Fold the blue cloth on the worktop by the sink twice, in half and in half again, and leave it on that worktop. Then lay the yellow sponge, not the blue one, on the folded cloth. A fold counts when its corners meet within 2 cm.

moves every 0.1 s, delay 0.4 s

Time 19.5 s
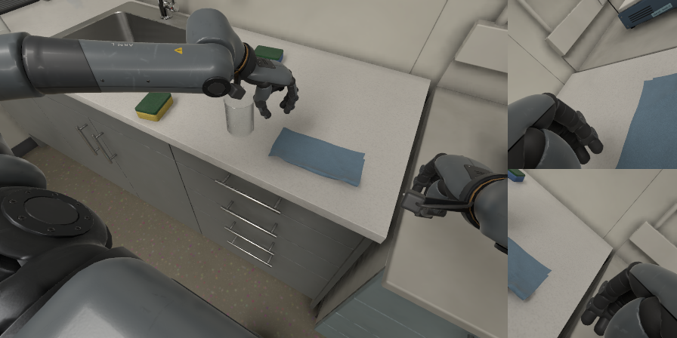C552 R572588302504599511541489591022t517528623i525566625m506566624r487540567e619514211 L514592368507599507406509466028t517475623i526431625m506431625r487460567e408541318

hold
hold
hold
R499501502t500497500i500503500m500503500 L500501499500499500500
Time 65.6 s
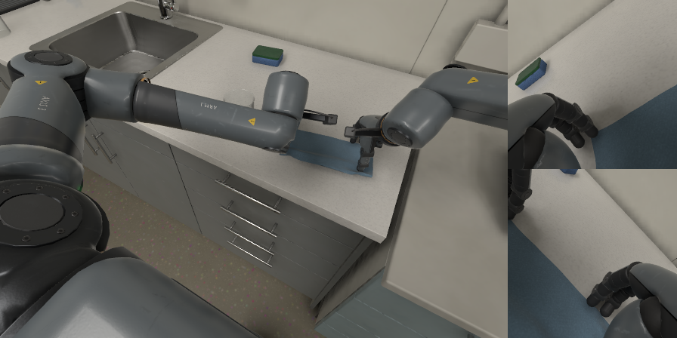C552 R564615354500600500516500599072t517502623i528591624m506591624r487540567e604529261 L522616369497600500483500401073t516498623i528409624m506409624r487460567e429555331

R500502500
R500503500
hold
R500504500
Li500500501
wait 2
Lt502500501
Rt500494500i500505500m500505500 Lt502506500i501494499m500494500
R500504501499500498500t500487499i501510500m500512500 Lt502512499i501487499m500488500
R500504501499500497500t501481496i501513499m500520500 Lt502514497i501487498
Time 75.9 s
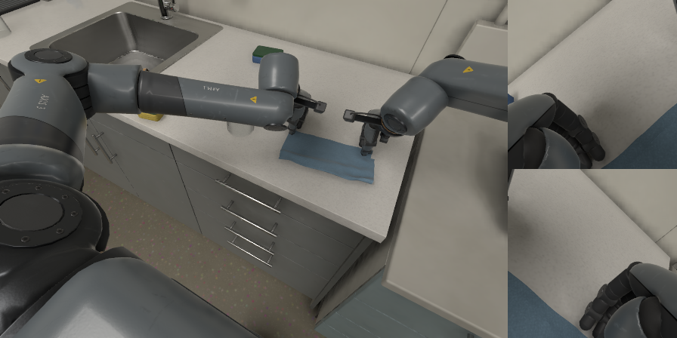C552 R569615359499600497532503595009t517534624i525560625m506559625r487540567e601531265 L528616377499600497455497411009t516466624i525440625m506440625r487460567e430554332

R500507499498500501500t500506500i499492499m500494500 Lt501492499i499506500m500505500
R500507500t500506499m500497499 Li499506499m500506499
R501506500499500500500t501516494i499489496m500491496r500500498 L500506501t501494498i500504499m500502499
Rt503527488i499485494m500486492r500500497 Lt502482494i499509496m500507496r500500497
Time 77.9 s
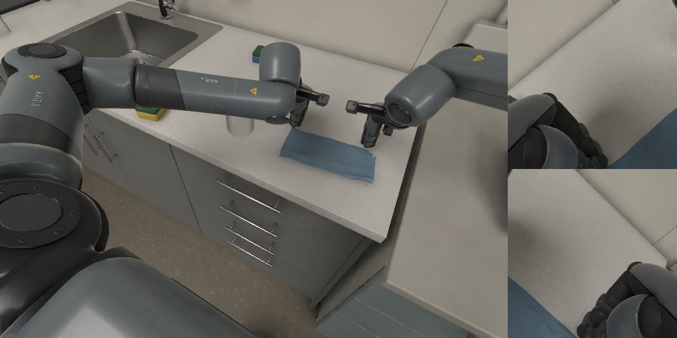C552 R568611359499600496532504595000t516545624i524551625m506546623r487542557e601529264 L528611377499600497455497411000t516455624i524448625m506451624r486458557e429552332

Rr500499504 Lt502490496i499506498m500504497r500500503
Rr500500503 Lt502486495i499508498m500506497r500500497
Rt501502499i500502500r500500502 Lt502488496m500505498r500500497
Lt501496499i500503499m500501500r500500497
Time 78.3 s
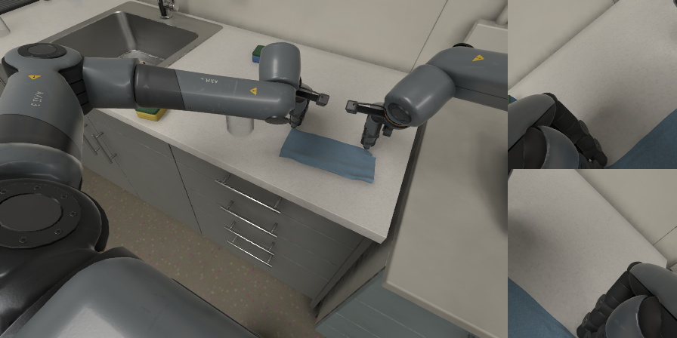C552 R568611359499600496532504595000t516540624i524550625m506551624r487541563e601529264 L528612377499600497455496411000t516458624i524447625m506449624r487459564e429552332

Lt500500499i500501499m500499500r500500497
Rt501503499i500502500m500499500 Lt500500499m500499500r500499500
Rt501504499i500502500 Lt500498499r500500502
Ri500502500 Lt501496499i500502500m500501500
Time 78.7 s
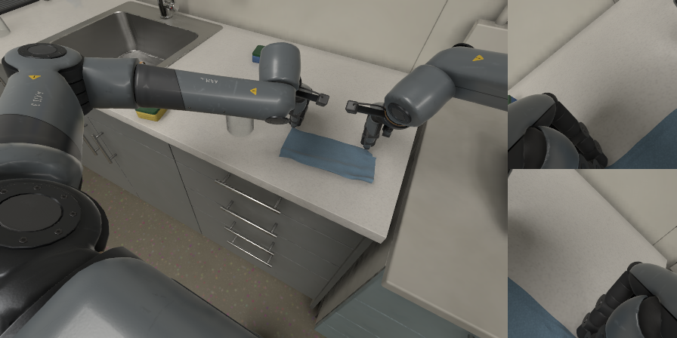C552 R568611359499600496532504595000t516539624i524550625m506551625r487540566e601529263 L528612377498600497455496411000t516457624i524448625m506450624r487459561e429552332

Ri500502500 Lr500500501
Rt501503499i500502500
Lt500497499i500502499
hold
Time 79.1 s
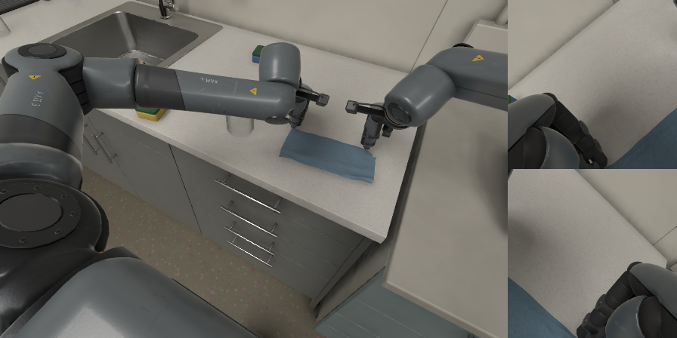C552 R568611359499600496532504595000t516539624i524550625m506551625r487540566e601529264 L528612377498600497455496411000t516458623i524447625m506450624r487459562e429552332

hold
hold
hold
Rr500500499
hold
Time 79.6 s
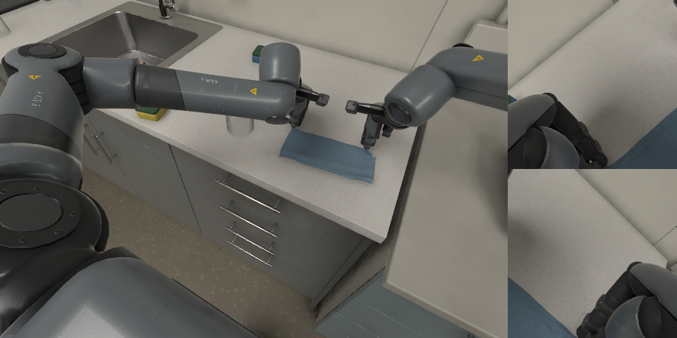C552 R568611359499600496532504595000t515539624i524549625m506551625r487540566e601529264 L528612377498600497455496411000t516458623i524447625m506450624r487459562e429552332

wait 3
Ri500503500
Ri500503500
Ri500503500
Ri500503500
Ri500503500
Ri500503500
Ri500503500
Ri500503500
Ri500503500
Ri500503500
Ri500503500
Rt500503499i500503500
Ri500503500
Ri500503500
Rt501503499i500503500
Ri500503500
Ri500503500m500499499
Ri500503500
Rt501504499i500503500
Ri500502500r500500499
Ri500502500
R500496500 L500496499
R499486499 L499486498
R499480497i500503500 L499480498
R499486498i500503500 L499486498
Ri500503500
R500500500i500503500
Ri500503500
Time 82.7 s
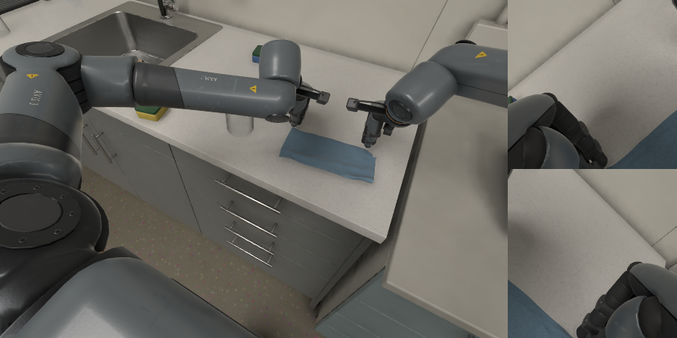C552 R568607358499600496532504595000t515539624i524549625m506550624r487540564e601527262 L527608376499600497455496411000t516458623i524447625m506450624r487459562e428550331

Ri500503500
Ri500503500
Ri500503500
Ri500503500
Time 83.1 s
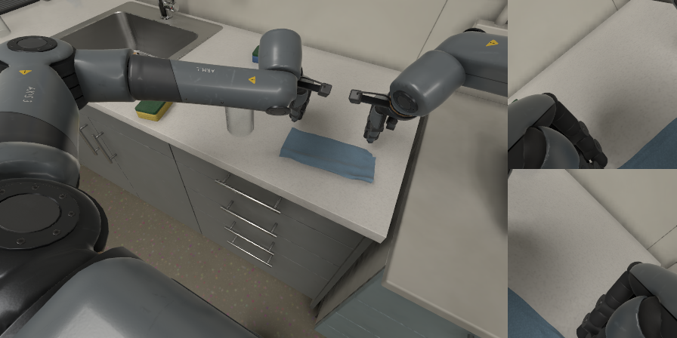C552 R568605358499600496532504595000t515539624i524550625m506550624r487540564e601526262 L527606376499600497455496411000t516458623i524447625m506450624r487459562e428550331

R500500500i500503500
Ri500503500
Ri500503500
Ri500503500
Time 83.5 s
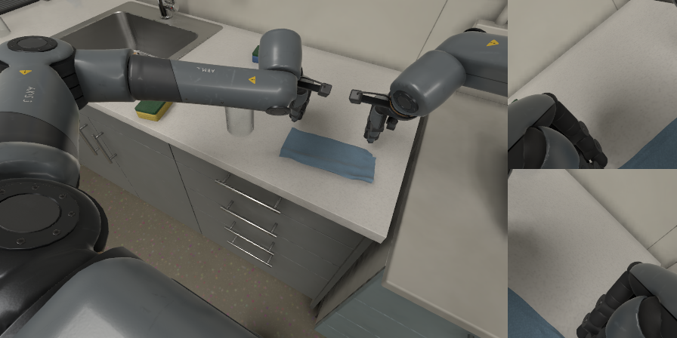C552 R568605358499600496532504595000t515539624i524550625m506550624r487540564e602526262 L527606376499600497455496411000t516458623i524447625m506450624r487459562e428550332

Rt501503499i500503500
Ri500503500
Ri500503500
Rt501504499i500503500r500500499
Ri500503500
Ri500503500
Ri500503500
Ri500503500
Ri500503500
Ri500503500
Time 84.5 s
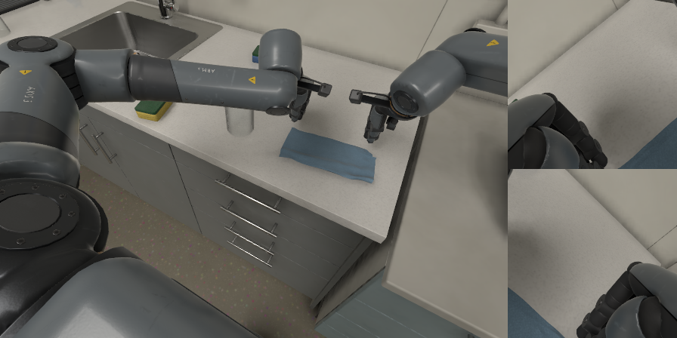C552 R568605358499600496532504595000t515539623i524550625m506550624r487540564e602526262 L527606376499600497455496411000t516458623i524447625m506450624r487459562e428550331

Ri500503500
Rt501503499i500503500
Ri500503500
Ri500503500
Ri500503500
Rt501504499i500503500
Ri500503500
Ri500503500
Ri500503500
Ri500503500
Ri500503500
Ri500503500
Ri500505501
R499500500500503500500t500501499i500505500m500502500 L500499500500503500500t500500499i500499500m500498500
R499500500500508500500t500492500i501512502m500510501r500500501 L501499500500507500500t500509500i501489502m500490501r500501502
R499500501501512500500t500482500i502518500m500514500r500500503 L501499500500510500500t500518501i502484501m500485501r500501504
R498501501501515500500t500482500i502518500m500517500 L501500500500513500500t500519500i502483499m500483500r500501504
R498502501501517500500t501488500i501512499m500512500 L501499500501515500500i501489499m500488500
R498502501501518500500t501495500 L501499500501516500500
R498501501501518499500t501499500i500501499 L502499500500516499500t500502500i500499500
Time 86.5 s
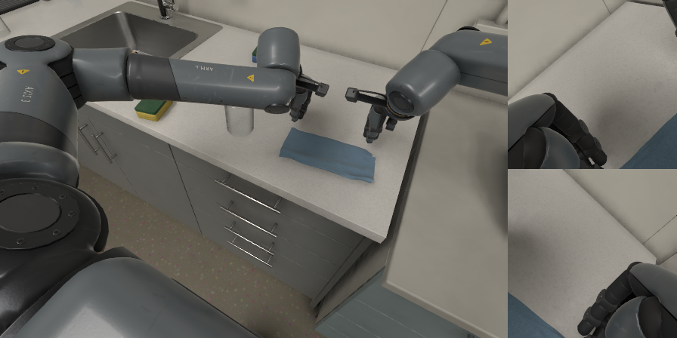C552 R568605358498600497542504590011t515533623i525561626m506559625r487540565e600525264 L528606376498600497446496416010t516466623i525438626m506441625r487460564e427549331

R498501501501517499500 L502499500500515499500
R498502501501517500500e492501505 L502499500500515500500t500499501e499493500
R498502501501517500500e485501510 L502499500500515500500
R499502501501518500500t501501500i500499500 L502500500501515500500t501499500
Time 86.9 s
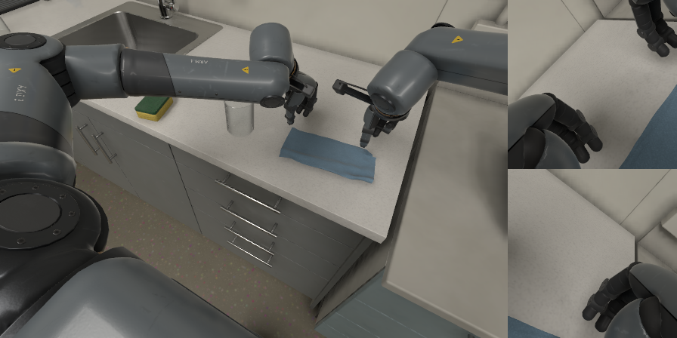C552 R567606359498600499565502576034t516521623i526572625m506571625r487540566e594525268 L528605376498600498428497431033t516479623i526428625m506429625r487460566e426548330

R498502501500518500500 L501500500501516500500
R497501502500517499500 L501498500500516499500
R498502501501517499500 L502499500500515500500
R499502501501517500500 L502499500500515500500
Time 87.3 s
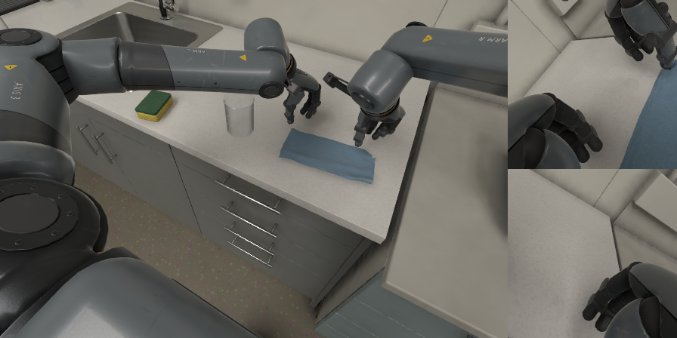C552 R566607359498600501583501556033t516521623i526572624m506571625r487540566e588525272 L529605376498600499414498449032t516478624i526428625m506429625r487460566e426547331

R498502501501517500500 L502500500500516500500
R498502501501517500500 L502500499501516500500
R498502501501518500500 L501499500501515500500e506499503
R498502501501518500500 L501499500500515500500
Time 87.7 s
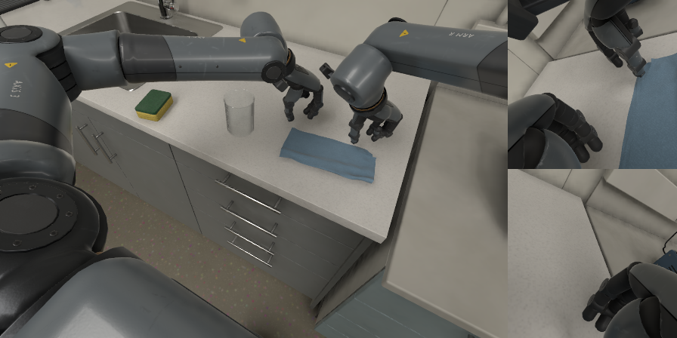C552 R565608360499600502595501531032t517522623i526571624m506571625r487540566e581528276 L530605376498600500404498471032t517478623i526428625m506429625r487460566e427546331

R498502500501517500500 L502499500500516500500
R499502501501517500500 L502500500500516500500
R499502501501517499500 L501500500501515500500
R498501501501515499500 L501500500501513500500
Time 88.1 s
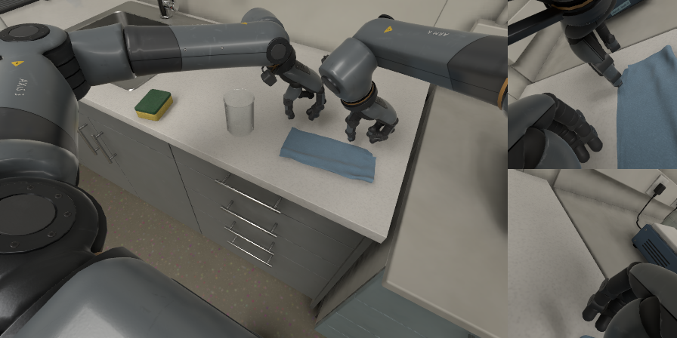C552 R564608360499600504600500504032t517522623i526571624m506571625r487540566e574533280 L531604376499600501400499495032t517478623i526428625m506429625r487460566e430546332

R498501500500512500500 L501499500500510500500
R499501500500507500500 L501499500500507500500
hold
hold
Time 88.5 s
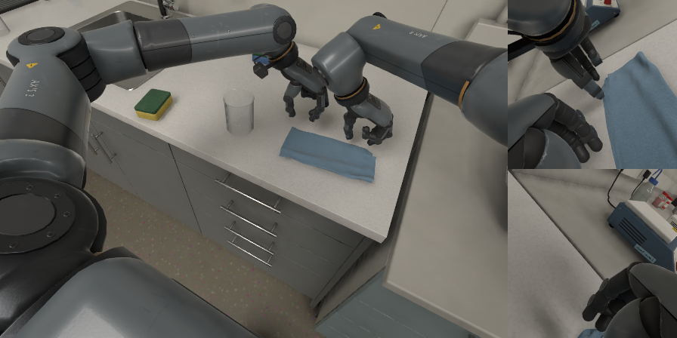C552 R564609361501600505598500479032t517522623i526571624m506571625r487540566e566538282 L531604376500600502402499518032t517478623i526428625m506429625r487460566e434549334

R500499500500500500500
hold
R500500500
R500505500
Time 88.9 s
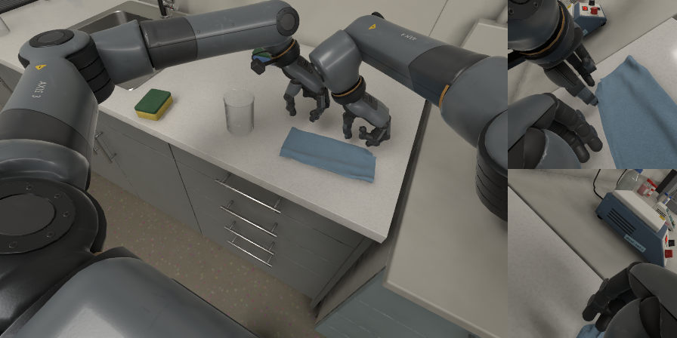C552 R563609361502600505596500473032t517522623i526571624m506571625r487540566e563540283 L532604376500600502403499524032t517478623i526428625m506429625r487460566e436549334

R501512500
R501513500
R500509500
R499505500
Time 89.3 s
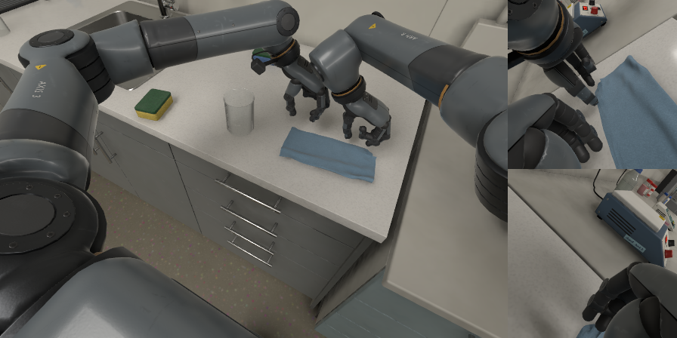C552 R563610361502600505596500473032t517522623i526571624m506571625r487540566e563541283 L532604376500600502403499524032t517478623i526428625m506429625r487460566e436549334

R500503500
R500503500
R500504500
R500504500
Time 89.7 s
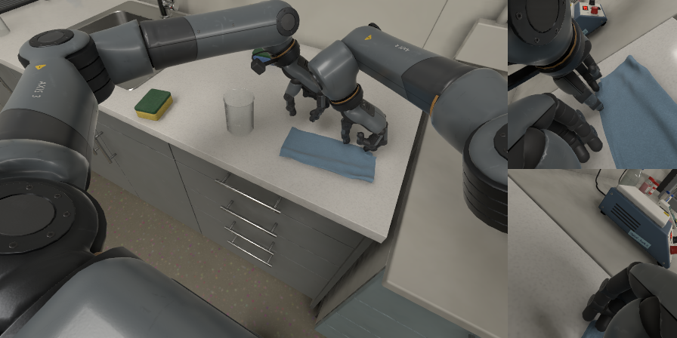C552 R563614361502600505596500473032t517522623i526571624m506571625r487540566e562543283 L532604376500600502403499524032t517478623i526428625m506429625r487460566e436549334

hold
Rt500503500m500499500
Rt500507499i500497499m500497499r500500498
Rt500508499r500500497
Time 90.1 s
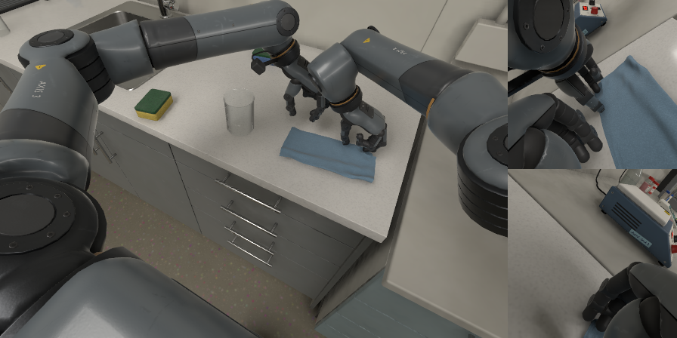C552 R564615362502600505596500473032t517522623i526571624m506571624r487540566e561544283 L532604376500600502403499524032t517478623i526428625m506429625r487460566e436549335

Rt500507499i500497500m500497500
Ri500498500m500498500r500500497
Rt500503500i500498500m500498500r500500497
Rt500501500
Rt500499501m500500501r500500497
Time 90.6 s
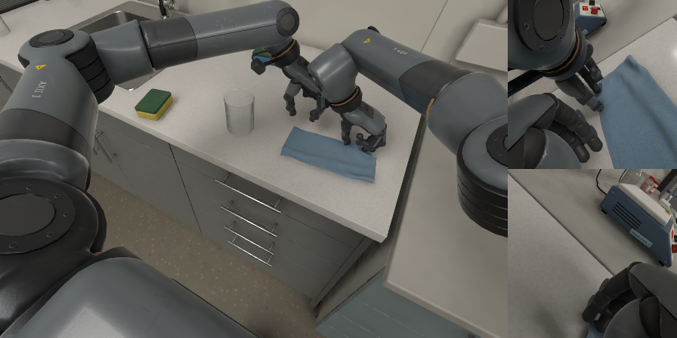C552 R564615362501600505596500473024t517528622i525568623m506568623r487540564e561544283 L532604376500600502403499524032t517478623i526428625m506429625r487460566e436549335

Rt500500501i500499500m500499500r500501498
R500503500t501508498i500495499m500495499r500501499
R500504500t502518494i499490498m500490497
Rt502521492i499489497m500489496r500501499
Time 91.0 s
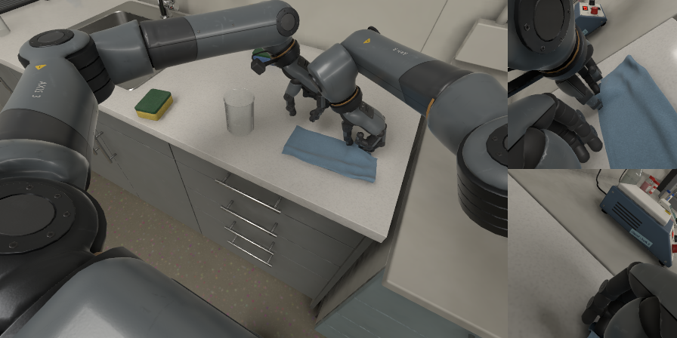C552 R564615362501600505596500473018t517531622i525566624m506566623r487540561e561544283 L532604376500600502403499524032t517478623i526428625m506429625r487460566e436549335

R500503500t502516494i499491498m500492498r500501498
R499503500i499493499m500495499
Rt501510496i499492498m500495499r500501498
R499504500t501512495i499491497m500494498
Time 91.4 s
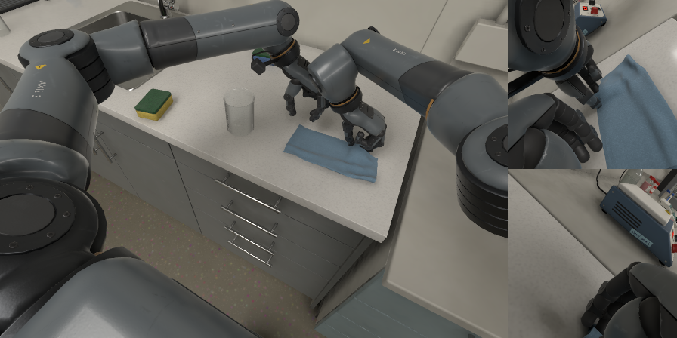C552 R564615361502600505596500473000t518542619i525559622m506558621r487541559e561545283 L532604376500600502403499524032t517478623i526428625m506429625r487460566e436549335

R499505500i499490497m500493498
Rt501513495
Ri499490497m500493497
Rt502514494i499490497m500493497
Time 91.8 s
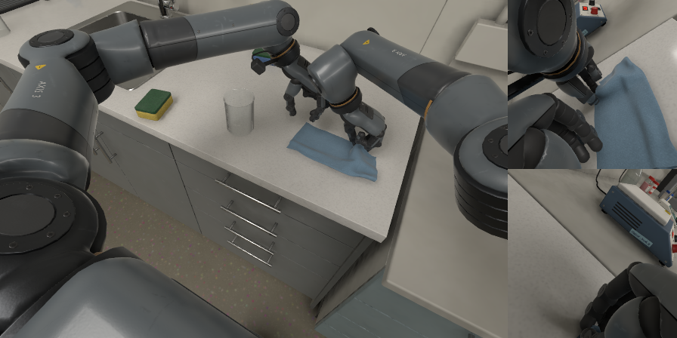C552 R564615362502600505596499473000t518545619i524557623m506555621r486543557e561545283 L532604376500600502403499524032t517478623i526428625m506429625r487460566e436549335

Rt502515494m500492497
Ri499489496
Rm500491496
R498506500500500501500t502516493i499488496
R499502500500500504500
R500497500501499508500t502516492m500491496
R501491500502499513500t502517492m500490495
R502485500502500517500
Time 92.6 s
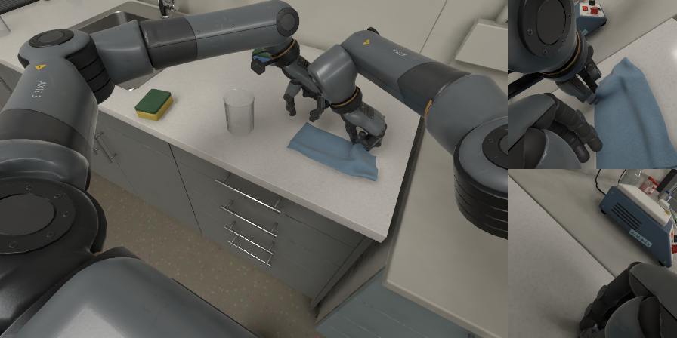C552 R564615362502600505596499472000t518545620i524556624m506554622r486543557e561545283 L532604376500600502403499524032t517478623i526428625m506429625r487460566e436549335

R501485500502500517500i499489495
R500488500502499515500
R499491501502499513500
R500494501501500510500
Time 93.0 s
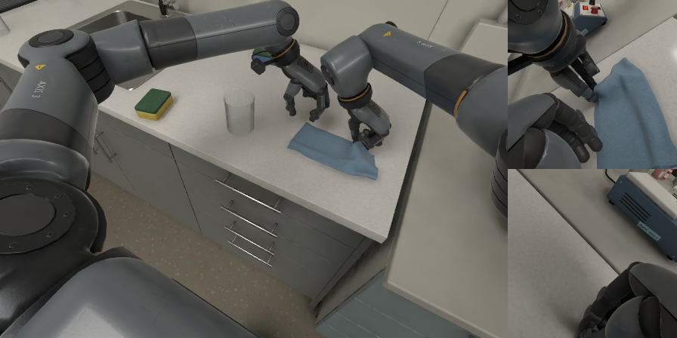C552 R564611361484598508595517473000t518545620i524555624m506554623r486543557e571540281 L532604376500600502403499524032t517478623i526428625m506429625r487460566e436549334

R500496501500500506500
hold
R500500499
hold
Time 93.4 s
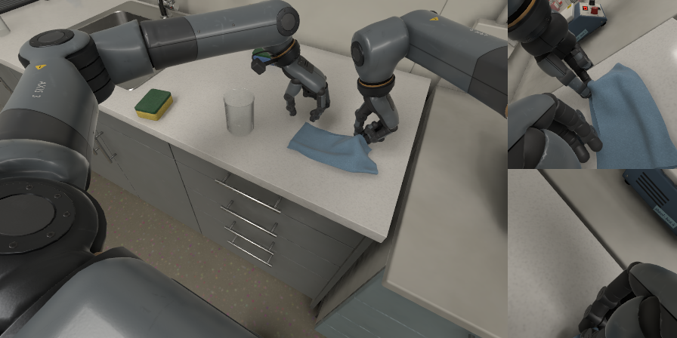C552 R563607362465593510590536475000t518546620i524555624m506554623r486543557e579539278 L532604376500600502403499524032t517478623i526428625m506429625r487460566e436549334

hold
R500501500501500501500 L506502501500502500500
R500502500501500502500 L513503503500504500500
R501504500501500502500 L519505504500506500500
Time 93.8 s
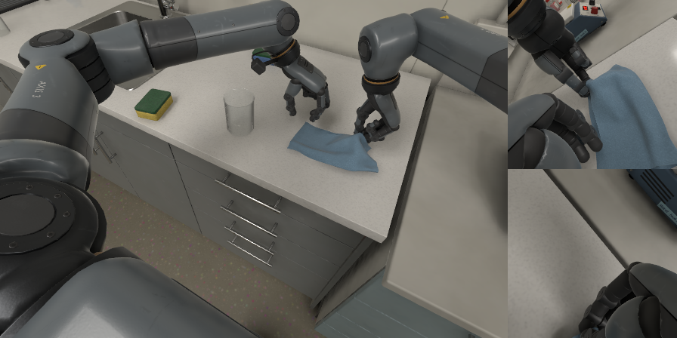C552 R563607362464593510589538475000t518546620i524555624m506554623r486543557e580539278 L532604376500600502403499524032t517478623i526428625m506429625r487460566e436549335

R501505500501500503500 L521506504500508500500
R501505500501500503500 L518510503500507500500
R501506499501500503500 L512513502500504500500
R500506499501500503500 L505512501
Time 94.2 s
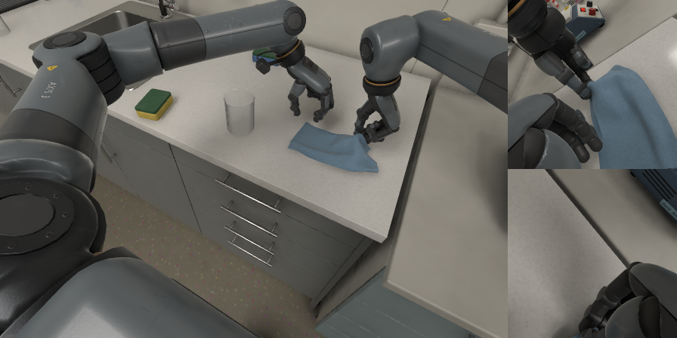C552 R563608362462592511588540475000t518546620i524555624m506554623r486543557e581540278 L537605377500600502404499530032t517478623i526428625m506429625r487460566e442551336

R499505499501500502500 L501510500e503502500
R499503500 L500506500e501499500
hold
hold
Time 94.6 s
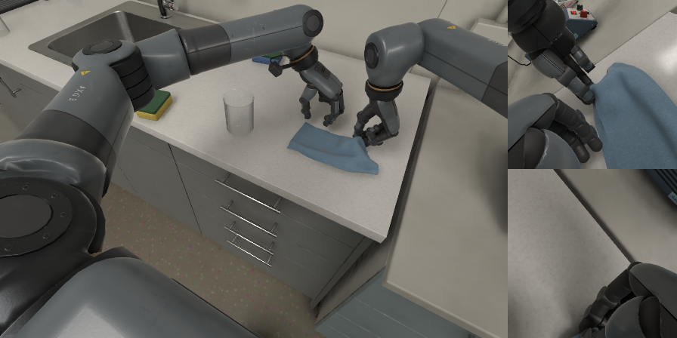C552 R563610362457590512586544476000t518546620i524555624m506554623r486543557e583541277 L542610378500600501407499536032t517478623i526428625m506429625r487460566e450554337

hold
hold
L500501500
L500505499
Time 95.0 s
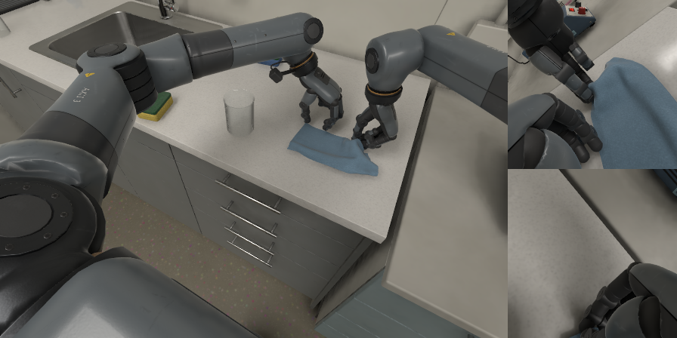C552 R563612362457589513586545476000t518546620i524555624m506554623r486543557e583542277 L542612378500600501407499536032t517478623i526428625m506429625r487460566e450555337

L500508499
L500507499
L500505500
L500504500
L500504500
L500505500i500501500
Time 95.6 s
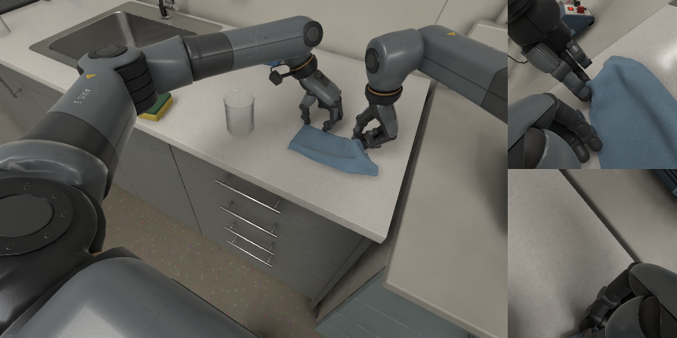C552 R563612362457589513586545476000t518546620i524555624m506554623r486543557e583542277 L542615378500600501407499536032t517478623i526428625m506429625r487460566e450556337

hold
L499505500
Li500499500
hold
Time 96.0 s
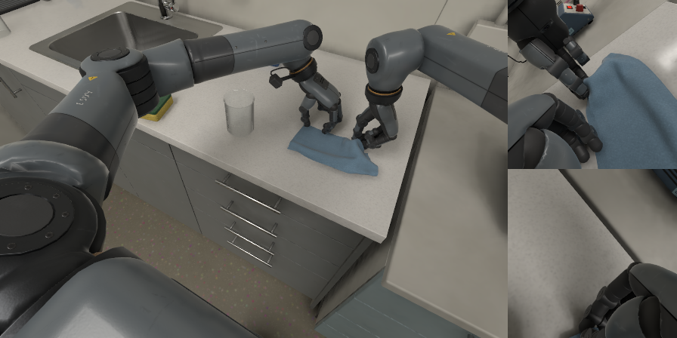C552 R563611362457589513586545476000t518546620i524555624m506554623r486543557e583542277 L543616378500600501407500536032t517478623i526429625m506429625r487460566e451557337

hold
R495501505500500504500
R491501508501500506500 Li500499500
R493501506501500504500
hold
Lt499500501
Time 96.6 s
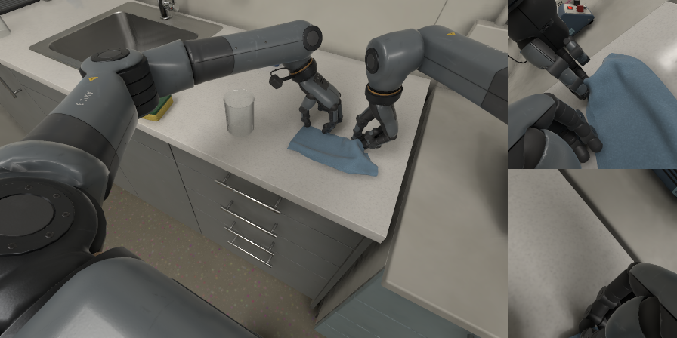C552 R562611363455588513585547476000t518546620i524555624m506554623r486543557e583543278 L543616378501600501407500536031t517477623i526430624m506429625r487460566e451557337

Li500499501
hold
Lt500501500
R501501502
Lt500502500
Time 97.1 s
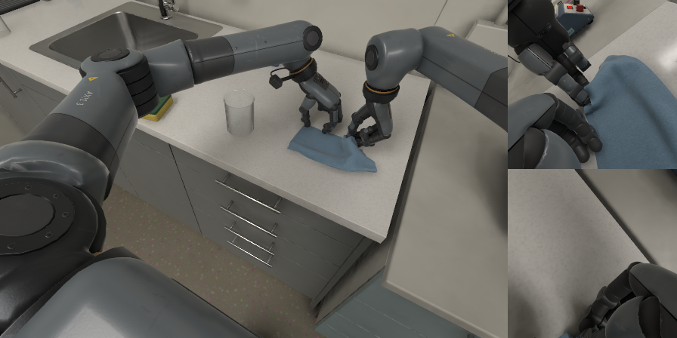C552 R560612364451586514583550476000t518546620i524555624m506554623r486543557e582544278 L543616378500600501407500536031t517477624i526429624m506429625r487460566e451557337

hold
hold
Lt500495500i500505500m500506500
hold
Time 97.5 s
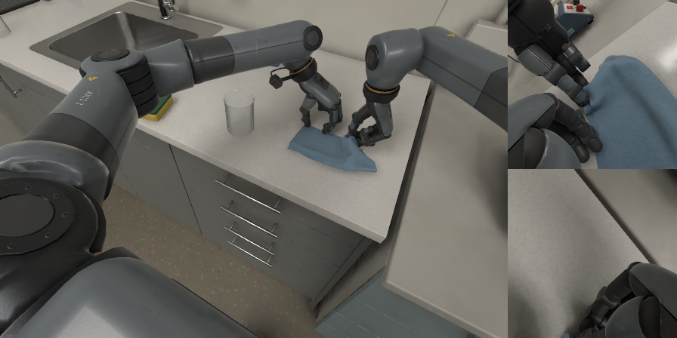C552 R560612365452586514583550476000t518546620i524555624m506554623r486543557e581544278 L543616378501600501407500536031t517477624i526429625m506429625r487460566e451557337

Lt500494500i499506500m500506500
Lt500494500i499506500m500506500
Lt500493500i499505500m500506500
Lt500493500i499506500m500506500
Lt500491499i499506500m500506500
Lt500491499i499506500m500506500
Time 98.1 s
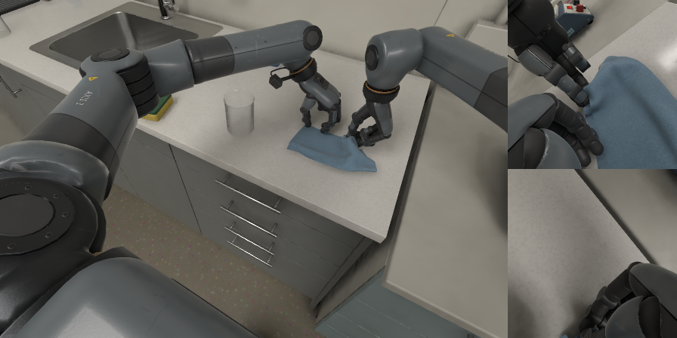C552 R560612365452586514583550476000t518546620i524555624m506554623r486543557e581544278 L543616378500600501407500536023t517474624i525434625m506436625r487460566e451557337

L500505500t500490499i499506500m500506500
R500501501 Lt501492499i499506499m500506499
Lt500493499i499506499m500506499
R500500501 Lt500494500i500505500m500505500
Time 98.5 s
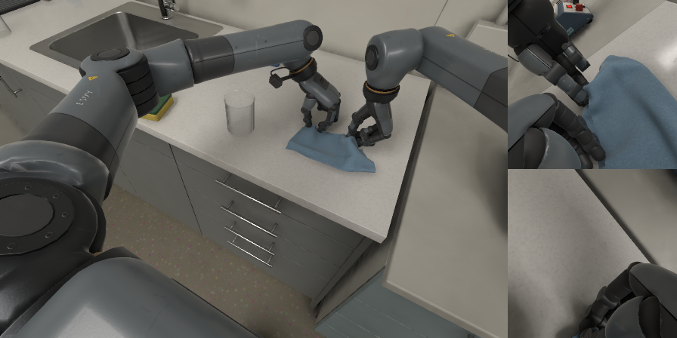C552 R560612365452586514583550476000t518546620i524555624m506554623r486543557e582544278 L542616379500600502407499536010t516469625i524442625m506443625r487460566e451557337

L500505500t500494499i500505499m500503500
Lt501493498i500504499m500503499
Lt502481493i499510496m500508495r500499498
Lt504472488i499515494m500512493r500500497
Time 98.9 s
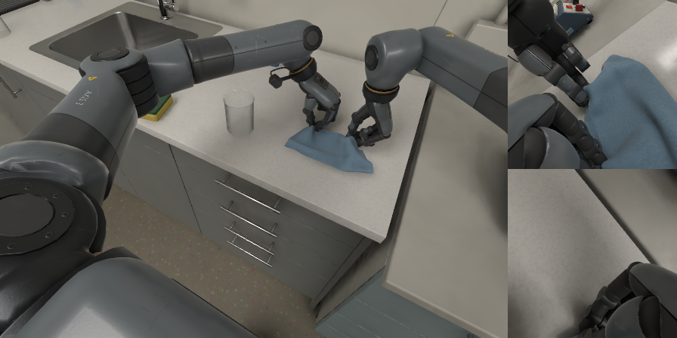C552 R560612365452586514583550476000t518546620i524555624m506554623r486543557e581544278 L542616378500600502407500536000t516462624i524447625m506451625r487460566e451557337

R500501501 Lt505469486i499517493m500512493r500500497
Lr500500497
Lr500500497
Lr500500497
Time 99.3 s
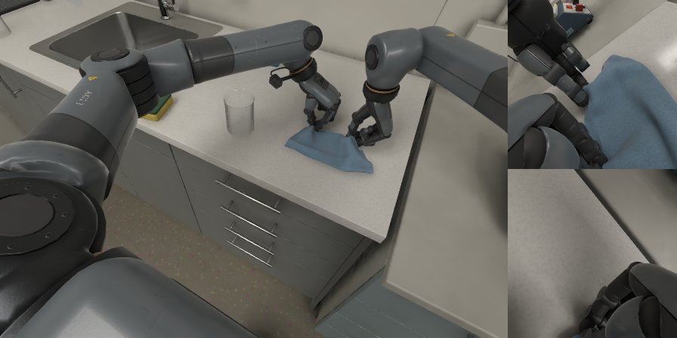C552 R560612365452586514583550477000t518546620i524555624m506554623r486543557e581544278 L543616378500600502407500536000t516461624i524448625m506454624r487460565e451557337

Lr500500497
R501499501 L499501501
R501496501 L499494500499499501500r500499498
R500490499500499500500 L498486498499498501500r500499498
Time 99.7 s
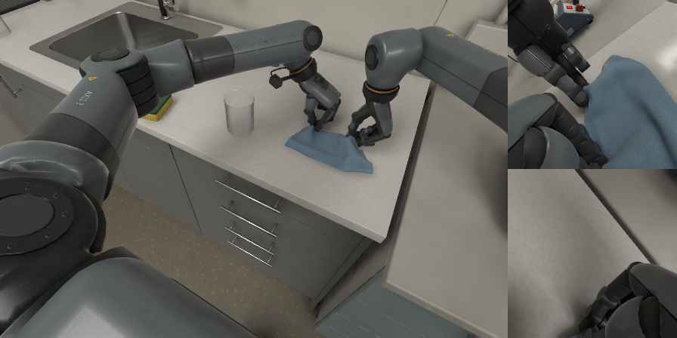C552 R560612365452586514583550476000t518546620i524555624m506554623r486543557e581544278 L543616378500600502407500536000t516461624i524449625m506455623r487460561e451557337

R498485496500498500500 L497478495499498500500
R497482494500498500500 L496476492499497500500r500499499
R497481494500498500500 L495478491500496500500
R497483495 L495482492500496500500r500499499
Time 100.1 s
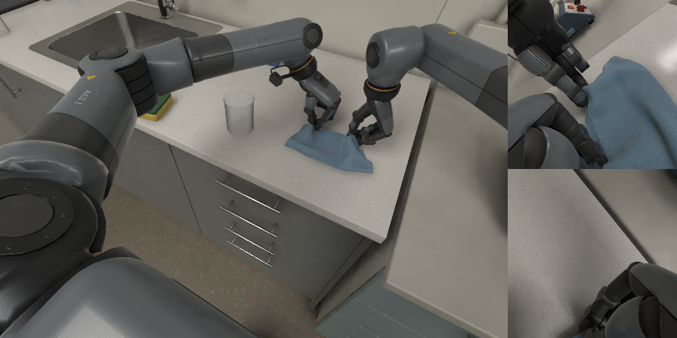C552 R560610364451586513583550477000t518546620i524555624m506554623r486543557e582542277 L542613378499600500406499535000t516460624i524448625m506455623r487459558e449555337

R497487496499499500500 L496487494500497500500r500499499
R498492497 L498492496500498500500
R500497498500499500500
L500499499
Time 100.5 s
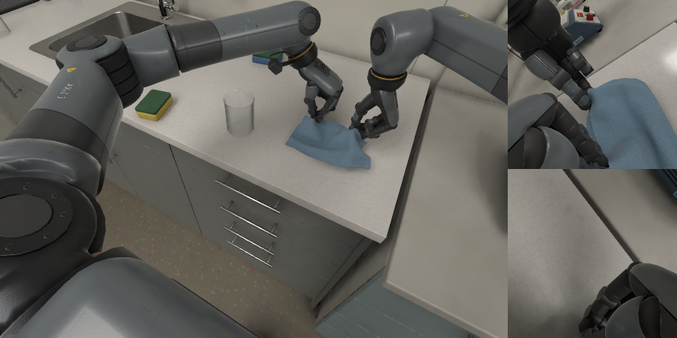C552 R559602362451587512584550479000t518546620i524555624m506554623r486543557e585538276 L540603375499600500404499530000t516460624i524448625m506455623r487458557e444551337

L501500499
R500500500
hold
hold
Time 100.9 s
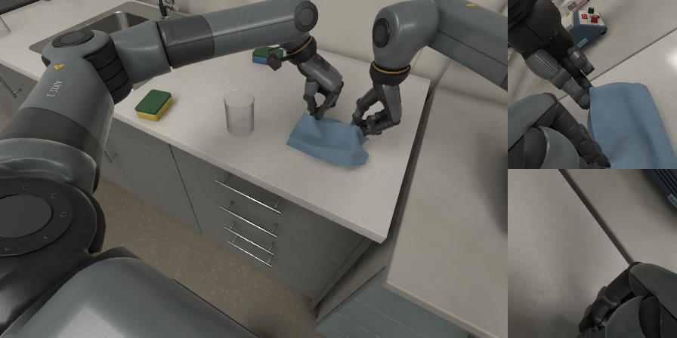C552 R558600361451587511584550480000t518546620i524555624m506554623r486543557e585537276 L539601373499600500404499528000t516460624i524448625m506455623r486457556e442550336

hold
R499499499
hold
R500500500
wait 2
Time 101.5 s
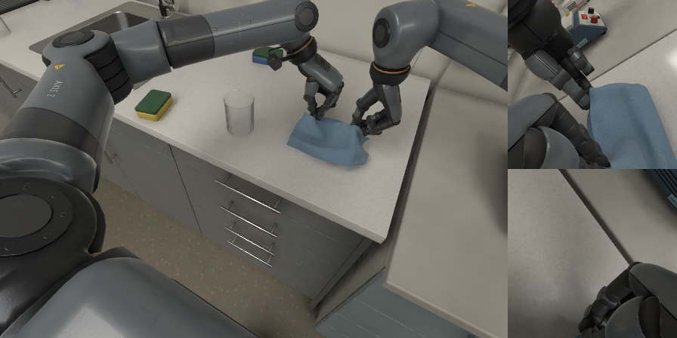C552 R558600361451587511584550480000t518546620i524555624m506554623r486543557e585537275 L539601373499600500404499528000t516460624i524448625m506455623r486457556e442550336

R498494496 L497494496
R495488492 L495487491500499500500e490491498
R493482487501499500500 L492480486e484488496
R492479485 L491477483500498499500e482486496
R491478484500499500500 L490477483
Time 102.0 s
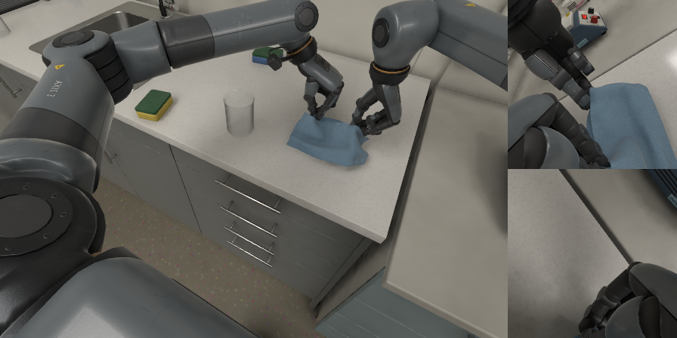C552 R558599361451587511584550480000t518546620i524555624m506554623r486543557e586536275 L539601373499600500404499528000t516460624i524448625m506455623r486457556e441550336

R490478484 L490477483499499500500
R490479483 L489478482499499500500
R490480483 L489480481500499500500
R490481483500499500500 L490482481500499500500
